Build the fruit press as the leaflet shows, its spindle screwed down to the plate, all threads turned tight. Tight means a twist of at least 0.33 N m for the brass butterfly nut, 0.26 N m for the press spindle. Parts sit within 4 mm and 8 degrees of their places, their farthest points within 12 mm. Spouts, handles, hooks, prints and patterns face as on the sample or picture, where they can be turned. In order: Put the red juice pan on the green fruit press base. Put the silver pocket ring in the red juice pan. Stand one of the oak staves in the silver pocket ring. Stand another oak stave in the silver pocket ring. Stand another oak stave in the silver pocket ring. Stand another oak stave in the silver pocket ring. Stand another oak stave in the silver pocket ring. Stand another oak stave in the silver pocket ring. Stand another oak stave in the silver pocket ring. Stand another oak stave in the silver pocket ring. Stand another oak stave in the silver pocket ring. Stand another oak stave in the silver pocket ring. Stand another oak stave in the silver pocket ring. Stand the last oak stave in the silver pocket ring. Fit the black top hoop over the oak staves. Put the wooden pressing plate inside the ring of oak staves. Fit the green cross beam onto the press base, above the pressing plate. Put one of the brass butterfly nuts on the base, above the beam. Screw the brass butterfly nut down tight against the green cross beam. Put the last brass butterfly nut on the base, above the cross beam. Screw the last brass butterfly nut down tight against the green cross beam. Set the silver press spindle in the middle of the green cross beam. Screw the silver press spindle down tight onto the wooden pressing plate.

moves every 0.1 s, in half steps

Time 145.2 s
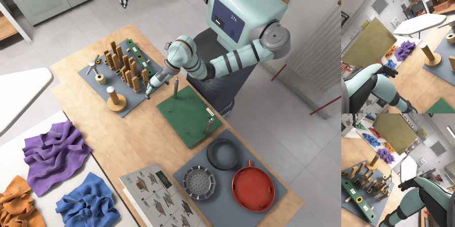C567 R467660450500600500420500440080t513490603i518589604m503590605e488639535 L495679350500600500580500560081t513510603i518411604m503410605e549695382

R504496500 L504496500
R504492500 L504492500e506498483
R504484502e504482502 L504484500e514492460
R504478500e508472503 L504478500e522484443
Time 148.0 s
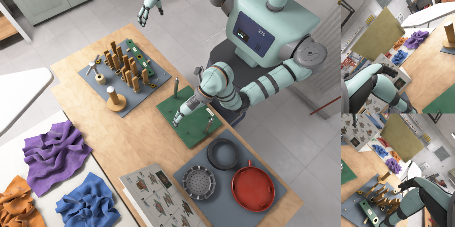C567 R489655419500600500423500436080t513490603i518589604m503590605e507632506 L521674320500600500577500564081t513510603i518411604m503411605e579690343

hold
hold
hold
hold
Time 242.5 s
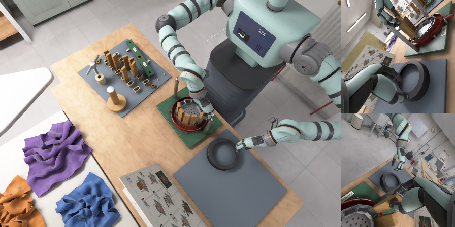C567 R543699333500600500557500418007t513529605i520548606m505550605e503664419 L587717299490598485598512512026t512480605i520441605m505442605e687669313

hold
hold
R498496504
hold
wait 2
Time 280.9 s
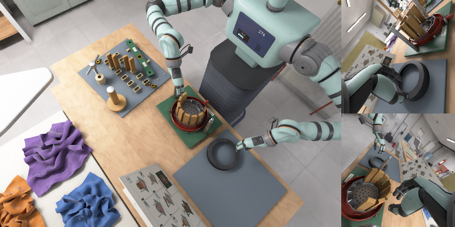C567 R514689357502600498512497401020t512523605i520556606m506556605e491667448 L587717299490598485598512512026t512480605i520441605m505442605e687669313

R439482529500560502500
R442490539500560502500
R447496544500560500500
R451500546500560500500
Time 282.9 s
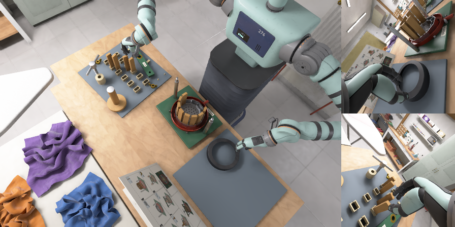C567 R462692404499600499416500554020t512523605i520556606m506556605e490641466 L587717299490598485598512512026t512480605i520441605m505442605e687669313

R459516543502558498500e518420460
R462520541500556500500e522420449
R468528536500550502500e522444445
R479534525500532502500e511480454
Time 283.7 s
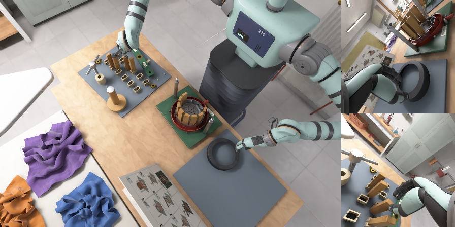C567 R452703414500600500452500588020t512523605i520556606m506556605e494626452 L587717299490598485599512512026t512480605i520441605m505442605e687669313

hold
R502498502
hold
hold
R501502506
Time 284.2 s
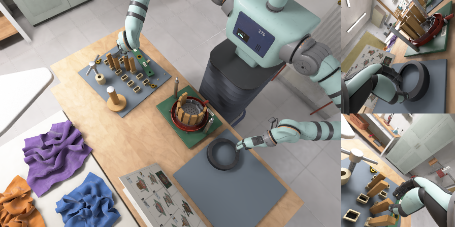C567 R452703413500600500452500588020t512523605i520556606m506556605e494626452 L587717299490598485598512512026t512480605i520441605m505442605e687669313

R501508508500498500500
R501514506
R500520504
R502522502
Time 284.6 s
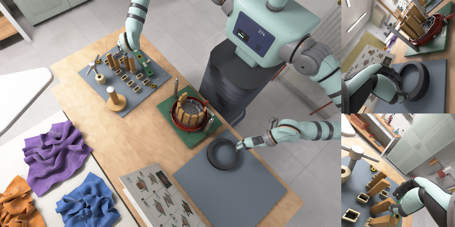C567 R452707414500600500451500587020t512523605i520556606m506556605e493628452 L587717299490598485598512512026t512480605i520441605m505442605e687669313

R502520502
R500518502
R500518504
R502510502
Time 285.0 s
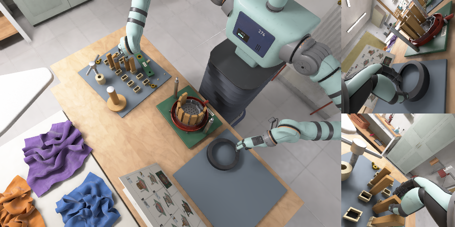C567 R452712414500600500451500587020t512523605i520556606m506556605e493630451 L587717299490598485598512512026t512480605i520441605m505442605e687669313

hold
hold
hold
Rt500506500i500493499m500495500
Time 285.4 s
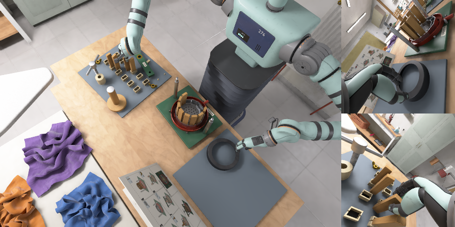C567 R452712414500600500451500587020t512523605i520556606m506556605e493631451 L587717299490598485598512512026t512480605i520441605m505442605e687669313

R502498500
Rt500506500i500494500
Rt500505500i500495500m500495500
Rt501500500i499500500m500495500
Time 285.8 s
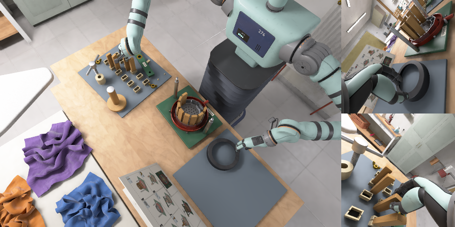C567 R452712414500600500451500587010t512528605i520550606m506551605e493631451 L587717299490598485598512512026t512480605i520441605m505442605e687669313

Rt500502499i499498499m499499500
Rt501507498i499497499m499499499
Rt501512496i499495498m499498498
Rt501513496i499494498m500496498
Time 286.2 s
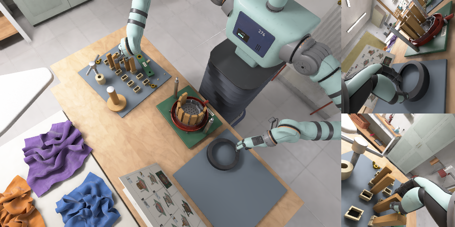C567 R452712414500600500451500587008t513529605i520549605m505550605e493631451 L587717299490598485598512512026t512480605i520441605m505442605e687669313

hold
R502494502
R502486502
R500476502
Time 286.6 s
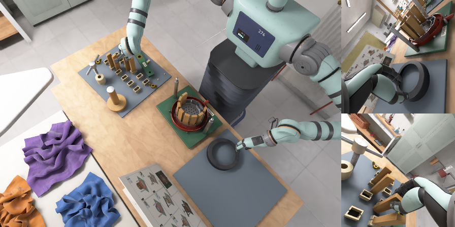C567 R452712414500600500451500587007t512530604i520549605m506550605e493630451 L587717299490598485598512512026t512480605i520441605m505442605e687669313

R500464502
R503452506500498500500
R506442521502484500500
R515438539500468500500
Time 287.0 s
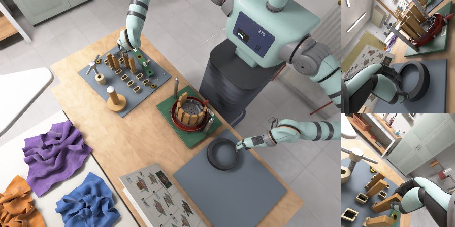C567 R453702415500600500446500584007t512530604i520549605m506550605e494624456 L587717299490598485599512512026t512480605i520441605m505442605e687669313

R534448550500454500500
R556460552500446500500
R575468524500442498500
R589474488502440498500
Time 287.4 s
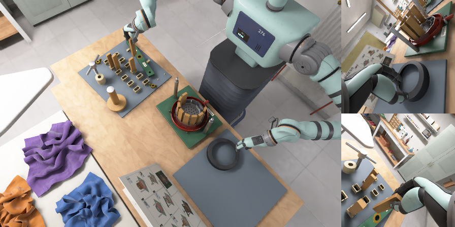C567 R464692424499600499418500557007t512530604i520549605m506550605e498619477 L587717300490598484598512512026t512480605i520441605m505442605e688669313

R590480461502440498500
R585482450502440498500
R578484447500440498500
R576486447500440498500
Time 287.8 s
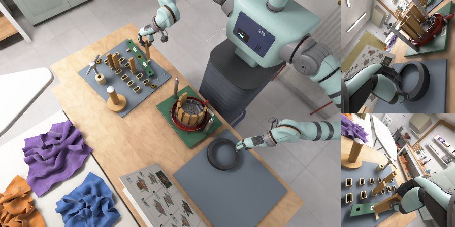C567 R483689414499600500401499514007t512530604i520549605m506550605e500617480 L587717299490598485598512512026t512480605i520441605m505442605e687669313

R575486449500438498500
R573486449500438498500
R570486448500438498500
R570488446500438498500
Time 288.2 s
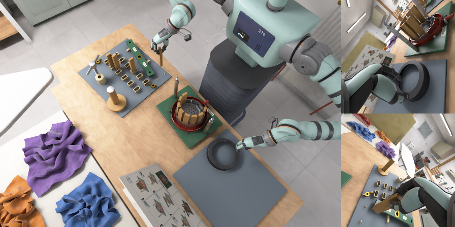C567 R498686402499600501405499468007t512530604i520549605m506550605e499616477 L587717299490598485598512512026t512480605i520441605m505442605e687669313

R570488446500440498500t500510496m499495497e495494476
R570490448500440496500e497496472
R568490446500438496500
R566494444498438498500
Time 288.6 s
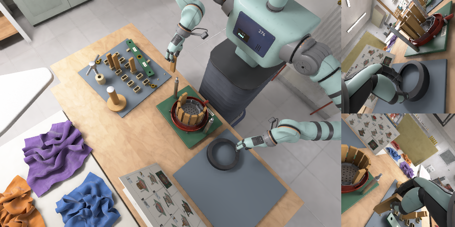C567 R514684390499600501430500429007t512529604i520549605m505550604e499616470 L587717299490598485598512512026t512480605i520441605m505442605e687669313

R564498442498438498500
R561506439500438498500
R553518434500438498500
R543530433500440496500
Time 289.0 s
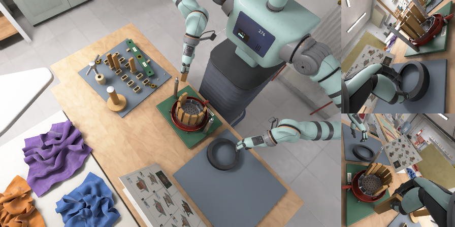C567 R525685378499600501464501407007t512529604i520549605m505550604e496619459 L587717299490598485598512512026t512480605i520441605m505442605e687669313

R533542438498444496500
R524552447498450498500
R514552468498466498500
R506544485498482498500
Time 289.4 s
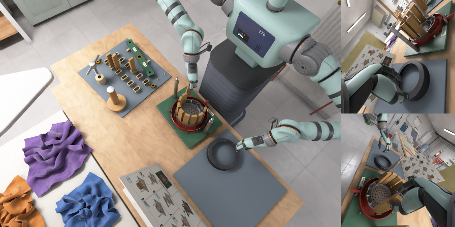C567 R532696365499600501505501400007t512529604i520549605m505550604e493630449 L587717299490598485598512512026t512480605i520441605m505442605e687669313

R502526496
hold
hold
hold
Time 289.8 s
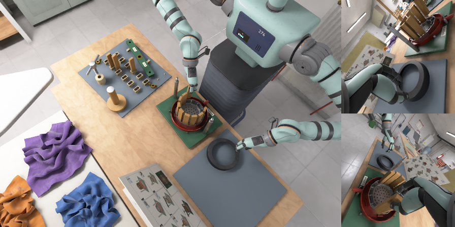C567 R532699364500600500508500400007t512529604i520549605m505550604e493633448 L587717299490598485598512512026t512480605i520441605m505442605e687669313

hold
hold
hold
R502500496497504494500
R503506488493506491500
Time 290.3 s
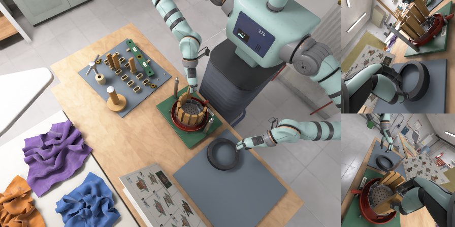C567 R532700363503600499506499400007t512529604i520549605m505550604e493634448 L587717299490598485598512512026t512480605i520441605m505442605e687669313

R503514492495504494500e499516490
R502522500e499516490
R500524502e497518494
R500524504
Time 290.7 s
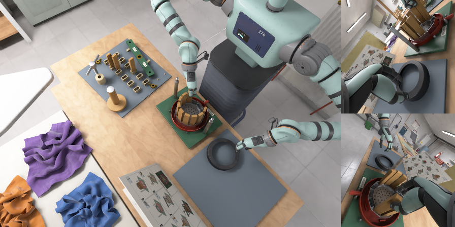C567 R532705362504600498505497400007t512529604i520549605m505550604e492637446 L587717299490598485598512512026t512480605i520441605m505442605e687669313

R500522504
R500522504
hold
hold
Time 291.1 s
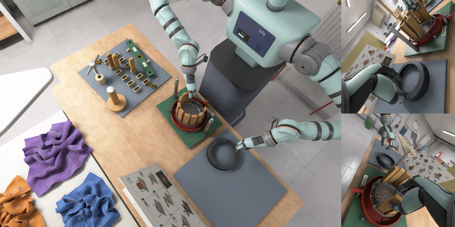C567 R532709362504600498505497400007t512529604i520549605m505550604e491641445 L587717299490598485598512512026t512480605i520441605m505442605e687669313

R500498504
hold
Rt501508498i499496499m500497499
R500496502t500503500i500498500m500499500
Rt500499500i500501500m500501500
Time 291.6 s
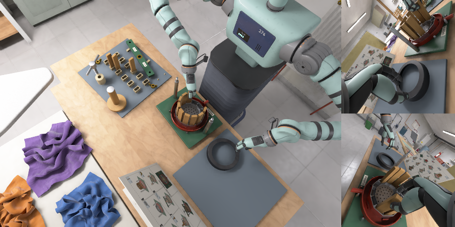C567 R532709362504600498505497400008t511529604i520549606m505550605e491641446 L587717299490598485598512512026t512480605i520441605m505442605e687669313

R500496502t500499500i500501500m500501500
R500490504t500498500i500502500m500502500
R500468504t500498500i500503500m500502500
R500444502t500494500i500507500m500506500
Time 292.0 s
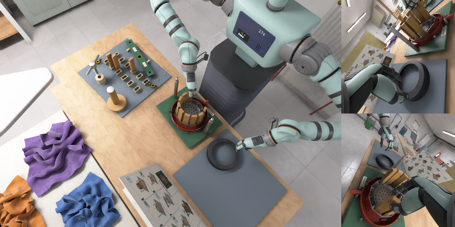C567 R532705362504600498505497400013t511526604i520552606m505553605e492639446 L587717299490598485598512512026t512480605i520441605m505442605e687669313

R500428502500502500500t501491500i500510500m500509500
R498422504500504500500t501492500
R485432510500514500500
R470448518500526500500i500502500
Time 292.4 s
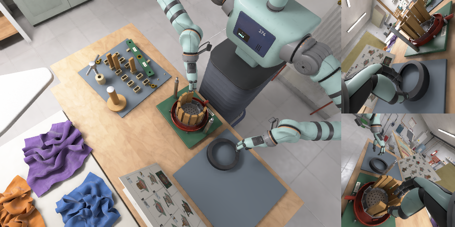C567 R531691363504600497500497400029t512518604i520560606m505561605e494628450 L587717299490598485598512512026t512480605i520441605m505442605e687669313

R452458524500540500500
R441466531500552500500
R436474536502558502500
R434480540502560502500
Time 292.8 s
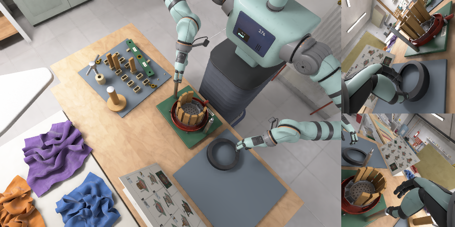C567 R517683370502600497458498409031t512518604i520561606m505561605e495621458 L587717299490598485598512512026t512480605i520441605m505442605e687669313

R434488542502562502500e511474523
R437496544502562502500e512476515
R437498546502562502500
R437500548502562502500
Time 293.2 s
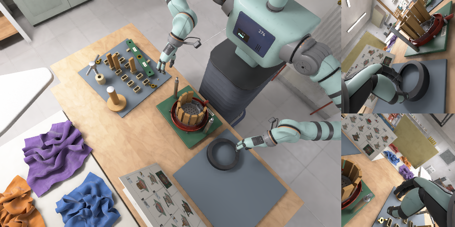C567 R502683379501600497422499438031t512518604i520561606m505561605e497617463 L587717299490598485598512512026t512480605i520441605m505442605e687669313

R435502548502564502500
R435504550502564502500
R437504549502562502500
R437504548502562502500
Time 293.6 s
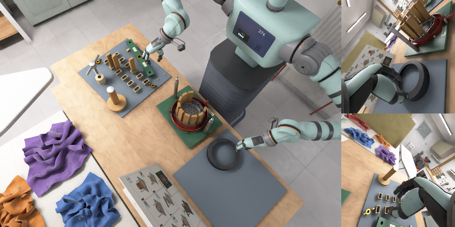C567 R490684388500600497403499475031t512518604i520561606m505561605e499614465 L587717299490598485598512512026t512480605i520441605m505442605e687669313

R437504548504562500500
R437506548504562500500
R437508548502564502500
R437508548502564502500
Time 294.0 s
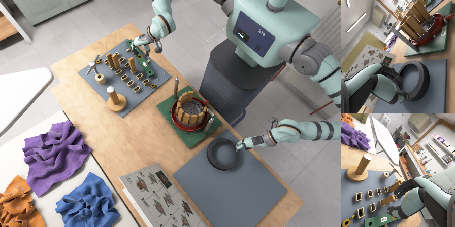C567 R474686399499600499404500529031t512518604i520561606m505561605e499613463 L587717299490598485598512512026t512480605i520441605m505442605e687669313

R439510547502562500500
R443516545502558500500
R450522540502548500500
R459528531500540500500
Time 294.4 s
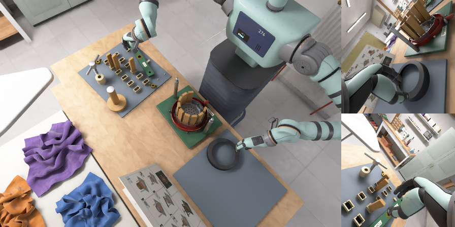C567 R462690408501600500424500565031t512518604i520561606m505561605e499615459 L587717299490598485598512512026t512480605i520441605m505442605e687669313

R474542521500526502500
R489554511500512502500
R499556506
R500550504500500500500
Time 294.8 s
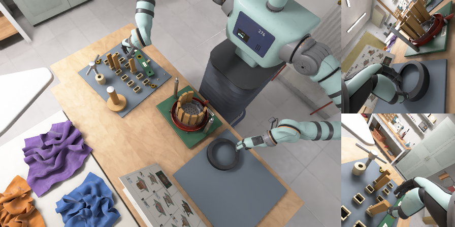C567 R460700410500600500430500571031t512518604i520561606m505561605e496620455 L587717299490598485598512512026t512480605i520441605m505442605e687669313

R502528502
R502506502
hold
hold
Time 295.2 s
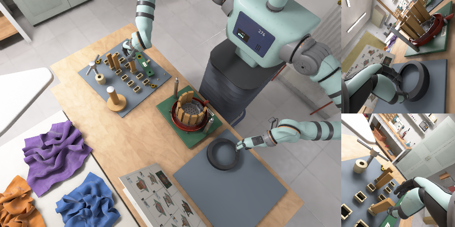C567 R460704410500600500430500571031t512518604i520561606m505561605e495622454 L587717299490598485598512512026t512480605i520441605m505442605e687669313

hold
R500498502
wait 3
R500514504t501506500i500494500m500496500
R500530504500498500500
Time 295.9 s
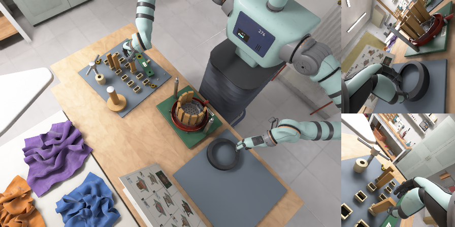C567 R460707410500600500430500571026t512520604i520559606m505560605e495623454 L587717299490598485598512512026t512480605i520441605m505442605e687669313

R500534502i500494500m501496500
R502530502498498500500t500504500i500494499m501496500
R502516502t500504500i500494499m500496500
Ri500494500m500496500
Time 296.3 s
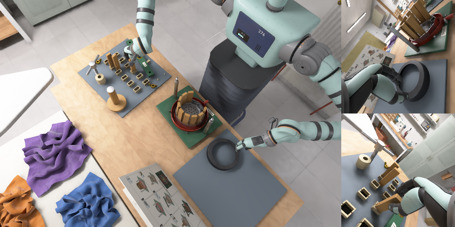C567 R460712410500600500429500570016t513525604i520552605m506555605e494626453 L587717299490598485598512512026t512480605i520441605m505442605e687669313

Rt500504500m500496500
Rt500504500i500496500m500496500
R500498502t500504500i500494500m500496500
Rt500499500i500499500m500495500
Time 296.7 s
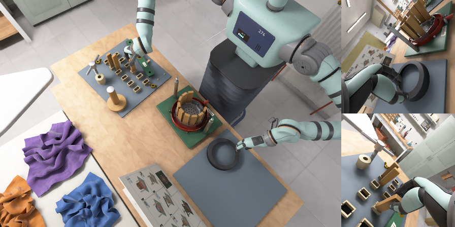C567 R460712410500600500429500570009t513527605i521548606m506550605e494626453 L587717299490598485598512512026t512480605i520441605m505442605e687669313

Rm500495500
Rt500504499i499496499m500500499
Rt501510497i499494498m500500499
Rt501515496i499493498m500499499
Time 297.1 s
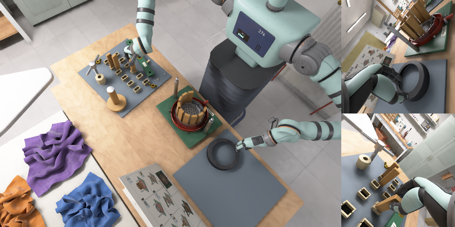C567 R460712410500600500429500570009t513527605i520547606m506549605e494626453 L587717299490598485598512512026t512480605i520441605m505442605e687669313

Ri499493498m499496499
R502488504i498492497m499496498
R502476504
R500462502
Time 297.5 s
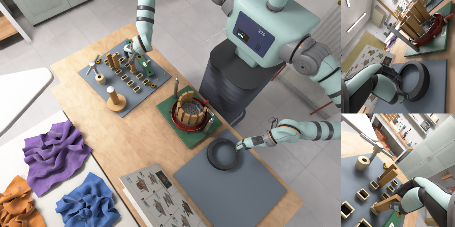C567 R460709410500600500429500570007t512528605i520547606m505549605e494625454 L587717299490598485598512512026t512480605i520441605m505442605e687669313

R504452500500498500500
R518440496500486500500
R537436490500474500500
R564448481502460500500
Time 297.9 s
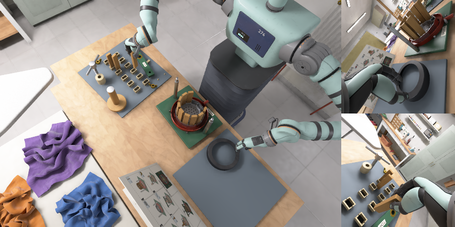C567 R466697408500600500419500559007t512528605i520547606m505549605e497618458 L587717299490598485599512512026t512480605i520441605m505442605e687669313

R589464470500448500500
R599476464500442500500
R603482464500440500500
R603486464500440498500
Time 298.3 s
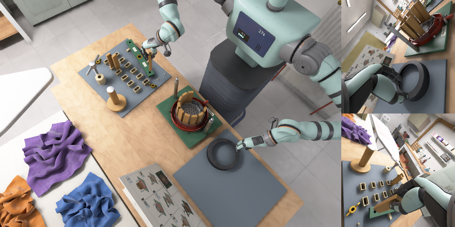C567 R484693401499600500403499524007t512528605i520547606m505549605e500613460 L587717299490598485598512512026t512480605i520441605m505442605e687669313

R603488464500440498500
R604490462502440498500
R604490462502440498500
R602492460500440498500
